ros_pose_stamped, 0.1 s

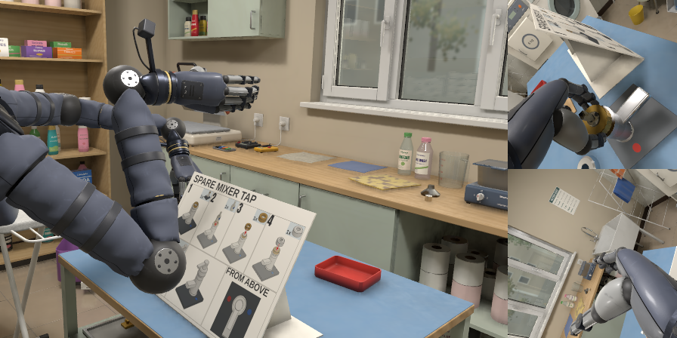R 522 -141 504, 79 60 10, 61 -78 -16, 96, tips 15 -12 123, 21 106 124, 4 106 125, -13 107 122, -28 104 102. L 558 196 145, 0 0 -100, 1 100 0, 42, tips 14 -18 124, 25 -74 125, 6 -75 125, -10 -40 63, -21 -39 57. Base. Camera 65 -1023 527, 50 84 -21, 86 -50 3
right_pose: {position: {x: 0.5219, y: -0.1415, z: 0.5040}, orientation: {x: -0.650, y: -0.159, z: -0.683, w: 0.294}}
right_gripper: {position: 0.0960}
right_thumb: {thumb_x: 0.0149, thumb_y: -0.0121, thumb_z: 0.1231}
right_index: {index_x: 0.0211, index_y: 0.1056, index_z: 0.1242}
right_middle: {middle_x: 0.0039, middle_y: 0.1063, middle_z: 0.1253}
right_ring: {ring_x: -0.0126, ring_y: 0.1067, ring_z: 0.1216}
right_little: {little_x: -0.0281, little_y: 0.1044, little_z: 0.1022}
left_pose: {position: {x: 0.5580, y: 0.1960, z: 0.1447}, orientation: {x: -0.005, y: -1.000, z: -0.002, w: 0.001}}
left_gripper: {position: 0.0419}
left_thumb: {thumb_x: 0.0142, thumb_y: -0.0176, thumb_z: 0.1242}
left_index: {index_x: 0.0251, index_y: -0.0743, index_z: 0.1254}
left_middle: {middle_x: 0.0058, middle_y: -0.0748, middle_z: 0.1252}
left_ring: {ring_x: -0.0097, ring_y: -0.0402, ring_z: 0.0630}
left_little: {little_x: -0.0209, little_y: -0.0390, little_z: 0.0570}
base: {forward: 0.0000, left: 0.0000, turn_left: 0.000}

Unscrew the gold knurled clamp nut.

right_pose: {position: {x: 0.5221, y: -0.1423, z: 0.5040}, orientation: {x: -0.650, y: -0.158, z: -0.683, w: 0.294}}
left_pose: {position: {x: 0.5581, y: 0.1956, z: 0.1456}, orientation: {x: 0.193, y: -0.981, z: -0.001, w: 0.000}}
left_gripper: {position: 0.0274}
left_thumb: {thumb_x: 0.0187, thumb_y: -0.0545, thumb_z: 0.1122}
left_index: {index_x: 0.0219, index_y: -0.0538, index_z: 0.1204}
left_middle: {middle_x: 0.0058, middle_y: -0.0567, middle_z: 0.1192}
left_ring: {ring_x: -0.0097, ring_y: -0.0403, ring_z: 0.0606}
left_little: {little_x: -0.0201, little_y: -0.0395, little_z: 0.0557}
base: {forward: 0.0001, left: 0.0000, turn_left: 0.000}
